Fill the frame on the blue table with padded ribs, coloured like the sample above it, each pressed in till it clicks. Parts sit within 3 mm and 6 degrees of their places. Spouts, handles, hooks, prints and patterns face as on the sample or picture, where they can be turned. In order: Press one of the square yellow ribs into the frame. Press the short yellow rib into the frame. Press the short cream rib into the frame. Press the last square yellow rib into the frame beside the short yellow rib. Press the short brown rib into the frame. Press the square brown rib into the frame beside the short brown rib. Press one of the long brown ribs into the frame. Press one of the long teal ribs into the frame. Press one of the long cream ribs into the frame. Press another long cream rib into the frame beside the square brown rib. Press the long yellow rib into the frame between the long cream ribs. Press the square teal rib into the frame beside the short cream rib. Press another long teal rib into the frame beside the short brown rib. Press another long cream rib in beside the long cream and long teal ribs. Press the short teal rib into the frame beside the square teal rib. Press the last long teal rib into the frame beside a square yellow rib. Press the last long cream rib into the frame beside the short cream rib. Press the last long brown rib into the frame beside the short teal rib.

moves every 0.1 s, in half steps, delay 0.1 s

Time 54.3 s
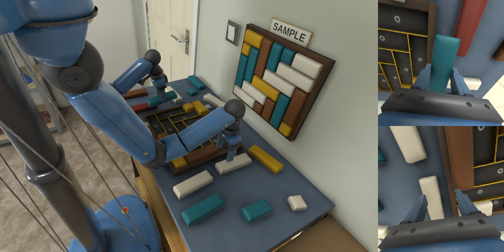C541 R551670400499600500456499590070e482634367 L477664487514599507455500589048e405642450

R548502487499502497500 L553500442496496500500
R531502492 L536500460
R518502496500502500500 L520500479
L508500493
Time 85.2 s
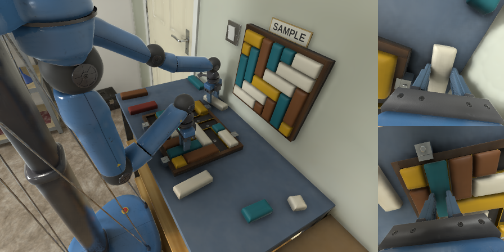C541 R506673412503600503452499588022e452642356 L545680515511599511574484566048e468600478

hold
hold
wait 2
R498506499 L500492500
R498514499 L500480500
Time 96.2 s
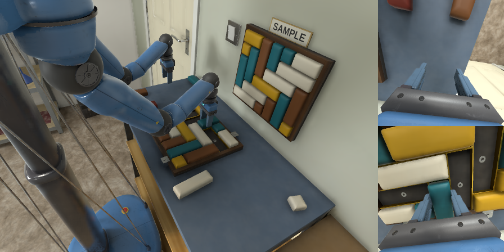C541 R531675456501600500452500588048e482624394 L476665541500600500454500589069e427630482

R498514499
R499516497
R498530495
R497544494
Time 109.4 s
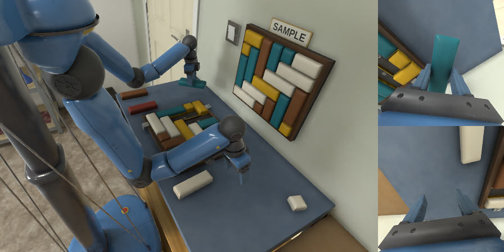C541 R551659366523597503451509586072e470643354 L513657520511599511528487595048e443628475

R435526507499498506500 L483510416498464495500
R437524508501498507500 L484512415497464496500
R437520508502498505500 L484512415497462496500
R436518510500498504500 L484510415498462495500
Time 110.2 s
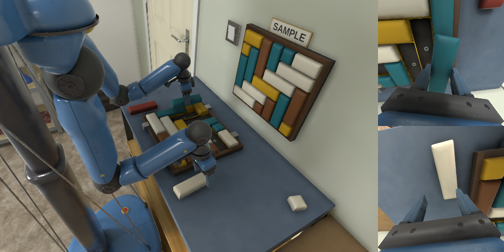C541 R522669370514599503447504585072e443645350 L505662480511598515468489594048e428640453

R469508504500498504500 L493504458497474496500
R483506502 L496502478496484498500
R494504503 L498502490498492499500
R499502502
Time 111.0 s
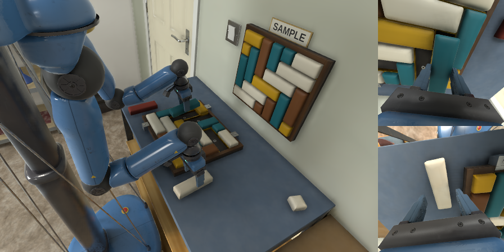C541 R516670371511599503446503584072e439645348 L504664472511598515452492587048e426641451

R499526497497498510500 L499520502498500508500
R501536498495500513500 L501530503496500512500
R500538500495500513500 L501534503497500514500
R500528500497500510500 L502532501497500514500
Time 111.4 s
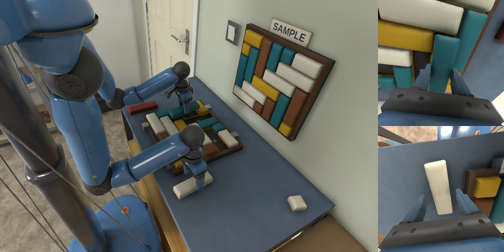C541 R516676370505600502445501584072e441645349 L504668472506599514452490587048e428640452

R500514500499500506460 L502524501496500512500
R500504500499500502460 L500516500498500508500
R498500499500500500460 L498510499500500504510
R498500499 L498504499499500502508
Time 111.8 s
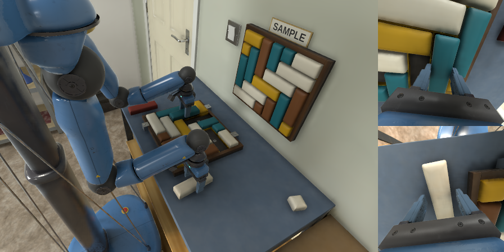C541 R516680371500600500445500584072e443645349 L504674473496599512453488588048e431639452

R500500500500500500460 L500500500
R500500500500500500460
R500500500500500500490
R500500500500500500490 L500498500
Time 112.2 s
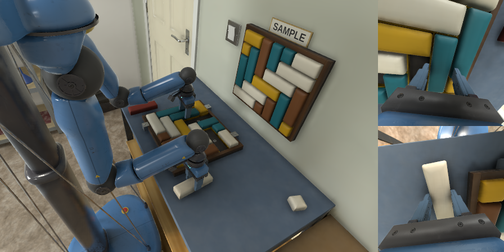C541 R516680370500600500445500584048e443645349 L504674473496599512453488588056e431639452

R500500500500500500490 L500496500501500498500
L498490499503500495500
L498486499501500494466
L500488500497500494500
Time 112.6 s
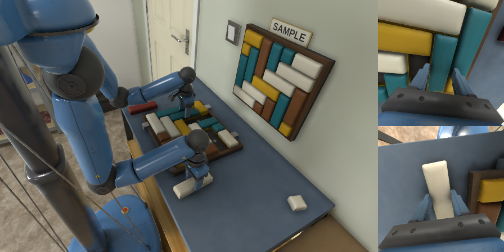C541 R516680371500600500445499584048e443645349 L504673473498599512453488587056e430639452

L500494500493500496500
L500500500488502498500
L501502503484502496500
L502504501488500498500
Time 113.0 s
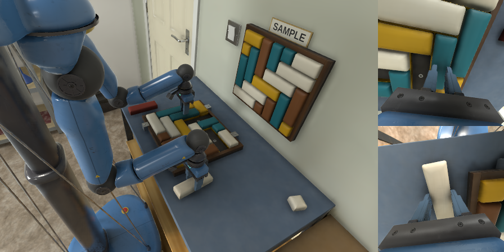C541 R516680370500600500445499584048e443645349 L504672472501600507453494588022e430640453

L500502500493500501500
hold
hold
hold
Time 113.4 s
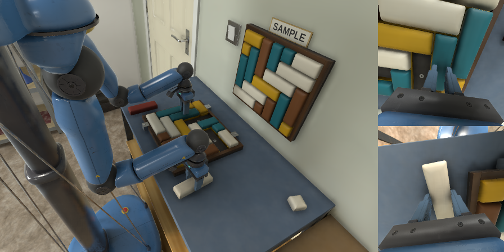C541 R516680371500600500445499584048e443645349 L504672473502600501454500589022e430639454

R498488499500500496500 L500508500
R498472499503500490500 L498518499
R498452499504498484500 L496526500
R497438501506496480500 L494532499
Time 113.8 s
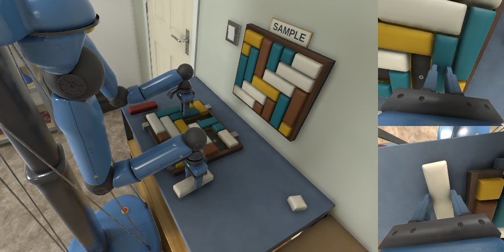C541 R516676370505600502445501584048e441645349 L504674473502600501454500589022e429640454

R501434512505488478500 L492538498
R510442523504480479500
R519466537500472487500 L496516500
R524490549498468495500 L498494499
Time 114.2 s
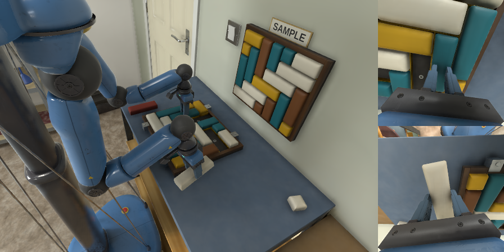C541 R516662374521598507434509575048e439645348 L504674473502600501454500589022e429640454

R526498554496466498500 L497486501500500500500
R522498552496466498500 L494482503500500496500
R519498550496466498500 L473484513502500492500
R519500550496464498500 L455484526505500491540
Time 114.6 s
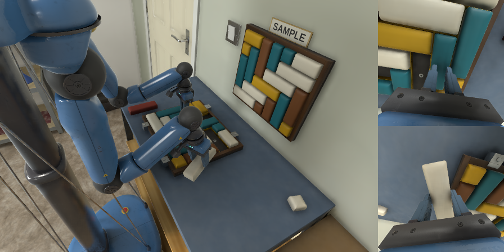C541 R522662385520598509419511558048e446646350 L503672474503600501454501589022e429640454

R521500551496464498500 L436490541506502492540
R523500555496466498500 L422496554507502495540
R525502556496466500500 L412500560506502497540
R524504553495466502500 L407500562507500499535
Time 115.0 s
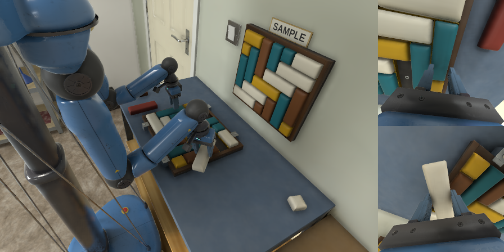C541 R526663396518598511407513534048e455645355 L488670483509599506455499589043e417643453

R522504552495466502500 L405500561506500501500
R522502552494466499500 L405498561505502503500
R522502552493466501500 L405498561504502505500
R524504553494466503500 L405500561504502505500
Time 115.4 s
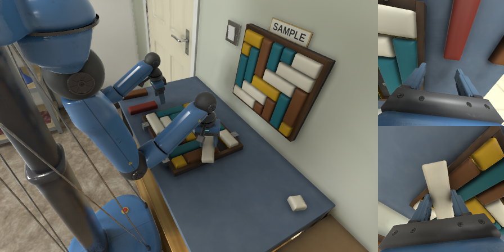C541 R532664408514598510401514507048e464643362 L467669497509599509455496589071e404645450

R523506555493466505500 L407500562504502505500
R523506555493466505500 L406500564
R524506553493466505500 L406500564503500504500
R524506553492466507500 L407502562502500505500
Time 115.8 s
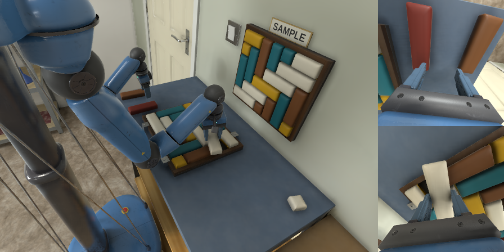C541 R538665422507600506403508477048e476638373 L444669512507599511457493590071e398646446

R521504547491466509500 L417502556502502505500
R518502539492468507500 L430504547500502504500
R511502526495476504500 L452504531
R506502514496486503500 L473502517
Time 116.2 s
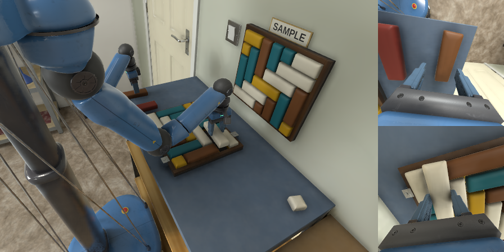C541 R541666430501600501410501457048e482634380 L430670521505599511458492590071e399646447

R502500505499494502500 L489500508
hold
hold
R501500498
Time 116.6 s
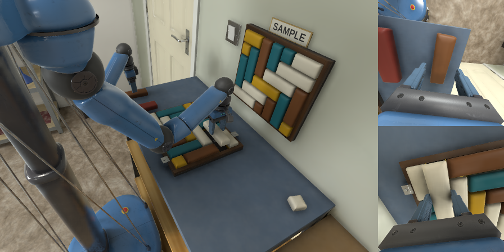C541 R542666431500600501412500453048e484632382 L427670523504599511458492590071e399645448

hold
R500506500
R500514500498498499500
R501522498 L499502502499502502500
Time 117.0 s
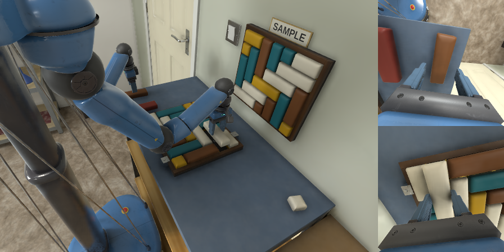C541 R542668431500600500412500452048e484632382 L428670523504599511458492590071e399646448

R501524498 L499504502
R498520499 L499506502497500501500
R500516500 L499506502497500501500
R500510500
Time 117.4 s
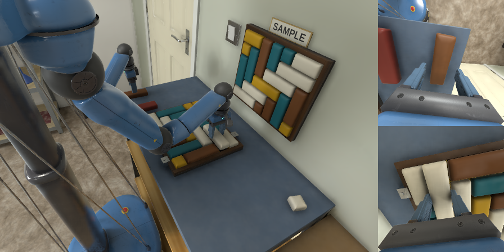C541 R542673431500600500412500452048e483633381 L427672523503599510459493591071e399645449

R500506500500500500510 L499502502
R500502500500500500508 L500512500496500503500
L500522500492500503500
L500530500489500503500
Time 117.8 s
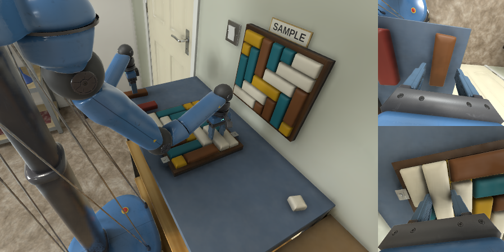C541 R542674431500600500412500452053e483633381 L427674523502600508459494591071e399645450

R500496500500500500464 L498532499488500505500
R499494502 L500524500492500503500
R499494502 L500512500496500500500
L500504500
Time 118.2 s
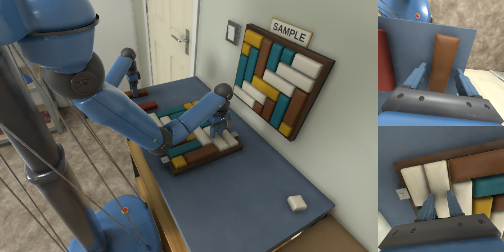C541 R542673431500600500412500452025e483633381 L427679524500600501459500591071e400645452

hold
hold
L499500497499500502460
L498500499499500502460
L500500500500500500460
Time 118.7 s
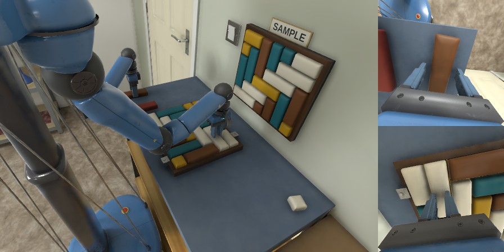C541 R542673431500600500412500452022e483633381 L427680523500600500459500591071e400645452

L500500500500500500460
L500500500500500500460
L500498500500500500490
L500498500500500500490
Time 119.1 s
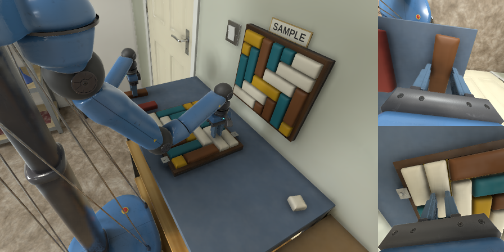C541 R542673431500600500412500452022e483633381 L427680523500600500459500591048e400645452

R500498500 L500500500500500500490
hold
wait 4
R498508499 L498488499505500498500
R499518497 L499474497509500496500
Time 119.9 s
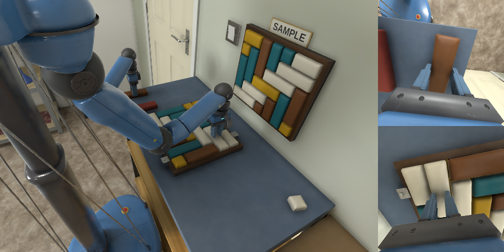C541 R542673431500600500412500452022e483633381 L427680523500600500459500591048e400645452

R497528496 L500454496514500494500
R496536495 L503438495520500492500
R497542494 L515436490523500491500
L531442484518500491500
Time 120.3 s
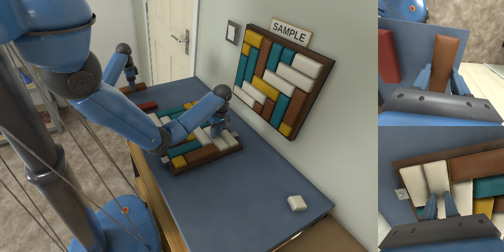C541 R542674431501600500412501452021e483633381 L427668522505599513458490590048e399645449

R497520496 L548466478508500493500
R501496498 L560488471501500494500
R501488498500502500500 L565496466498500495500
R503482495501504498500 L563496461498498495500
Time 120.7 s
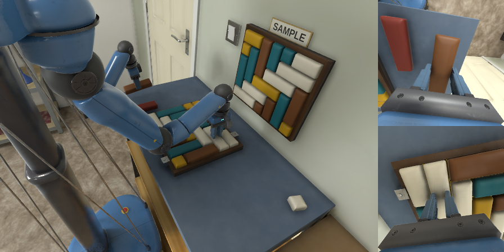C541 R542673431500600500412500453022e483633381 L440662516510598519458487590048e397646445

R504480484500514500500 L560496459497498494500
R509476473500524500540 L560498459497500494500
R519482460500532500540 L562500463497500494500
R526492446500536500540 L566500465495500493500
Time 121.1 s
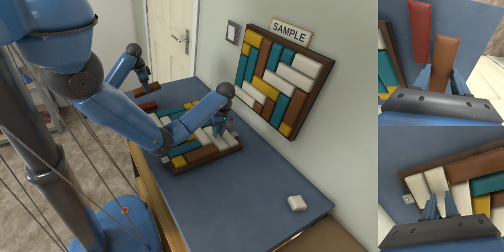C541 R544669425500600500405500468022e484633379 L453662507514597517456491589048e398646446

R531498442500536500540 L567500463494500495500
R530500439500538500540 L565500462495500497500
R528500438500538500529 L565500462495500497500
R526502437500536500500 L563502461495500497500
